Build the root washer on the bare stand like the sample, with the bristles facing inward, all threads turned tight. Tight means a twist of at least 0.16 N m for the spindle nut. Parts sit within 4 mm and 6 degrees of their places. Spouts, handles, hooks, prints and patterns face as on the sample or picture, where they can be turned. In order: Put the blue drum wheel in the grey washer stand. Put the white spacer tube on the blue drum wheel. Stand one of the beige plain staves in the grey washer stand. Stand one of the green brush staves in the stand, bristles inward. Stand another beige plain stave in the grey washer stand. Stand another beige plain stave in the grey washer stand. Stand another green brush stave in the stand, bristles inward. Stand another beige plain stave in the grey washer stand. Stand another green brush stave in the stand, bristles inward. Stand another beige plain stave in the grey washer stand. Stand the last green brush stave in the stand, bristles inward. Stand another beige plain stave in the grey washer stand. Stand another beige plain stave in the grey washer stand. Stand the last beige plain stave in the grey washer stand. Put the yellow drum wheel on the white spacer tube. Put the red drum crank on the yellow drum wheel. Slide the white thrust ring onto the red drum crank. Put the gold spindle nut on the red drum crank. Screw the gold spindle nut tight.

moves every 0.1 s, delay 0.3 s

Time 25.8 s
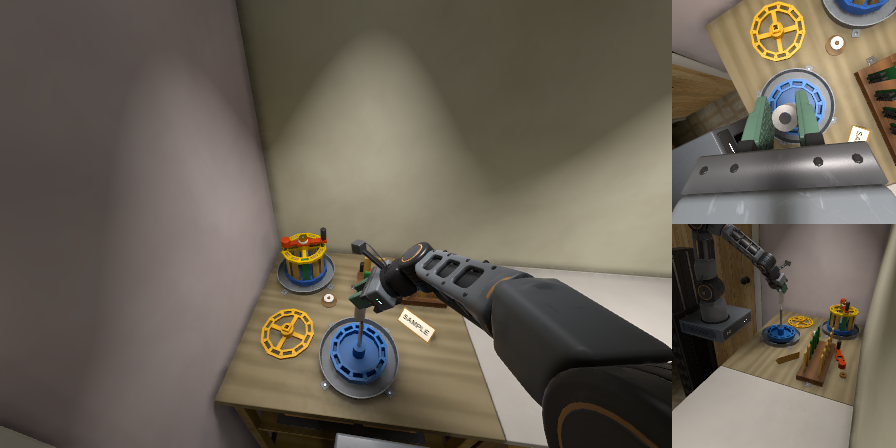C536 R514619340444579526542500591027e545539252

R500500500
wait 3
R500502500499500499500
R500505499
R500507499
R500511499
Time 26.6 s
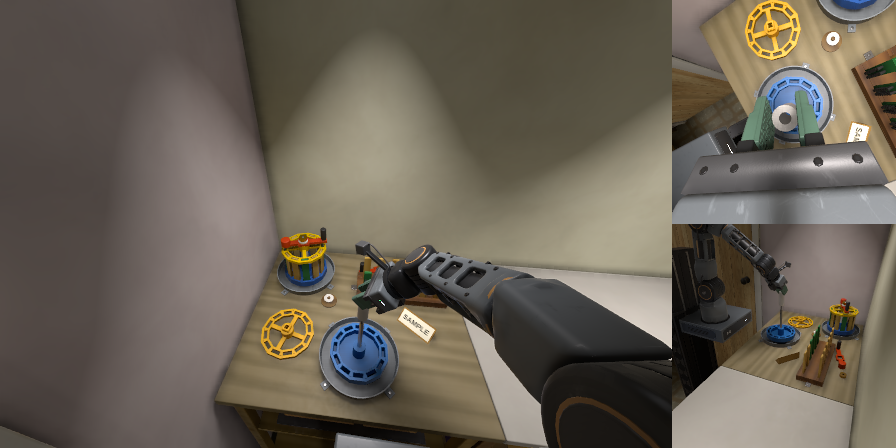C536 R516621340445579528545500589027e545539253

R500514500
R500517500
R500520500
R500528500
R500536500
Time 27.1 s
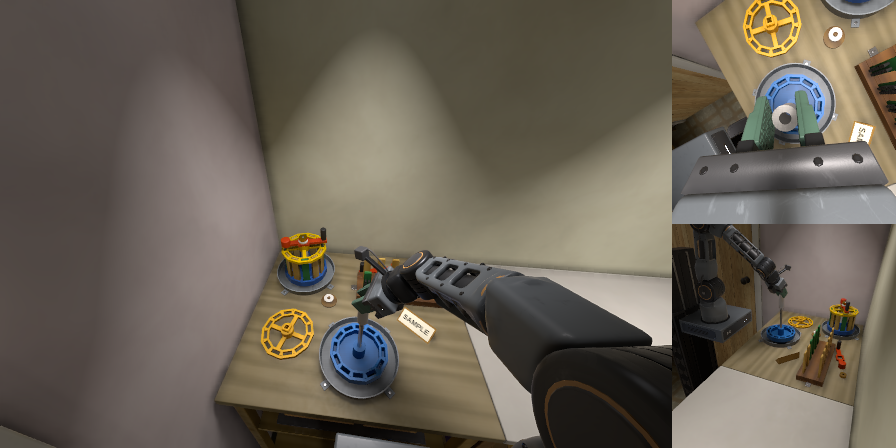C536 R516625340445579527545500589027e545539256

R500543500
R501544500
R501540500
R501533500
R500522500
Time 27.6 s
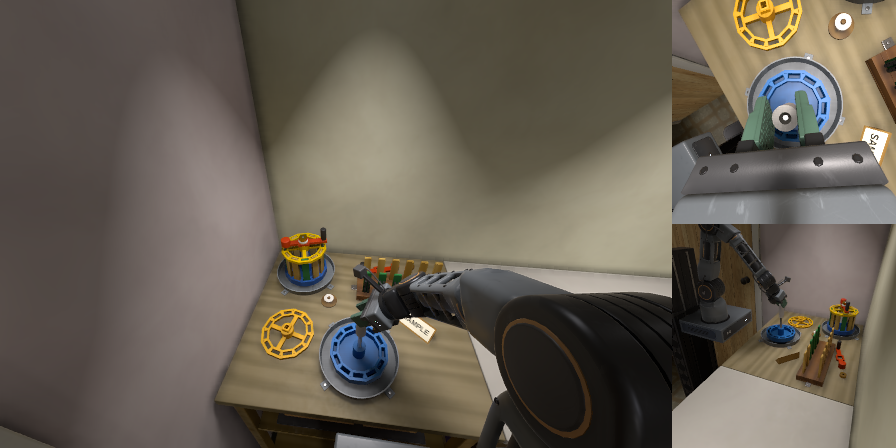C536 R516642340445579527545500589027e545541268

R500513500
hold
hold
hold
R500501500500500499514
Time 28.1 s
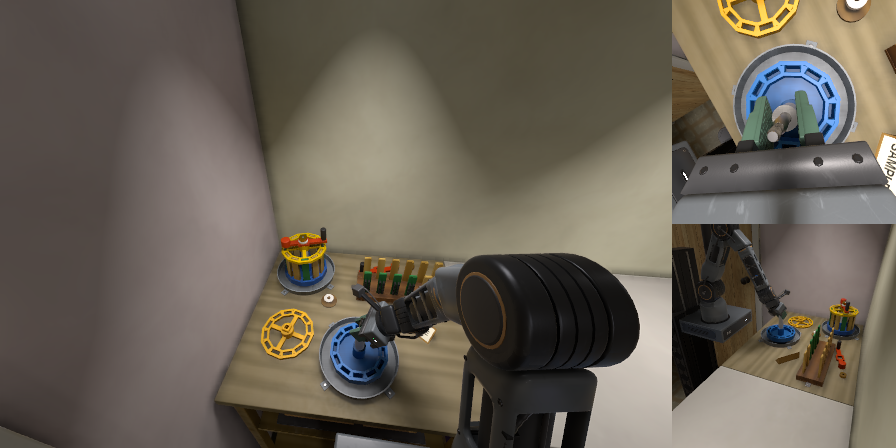C536 R516657340445579527545500589027e544545281

hold
hold
hold
hold
hold
hold
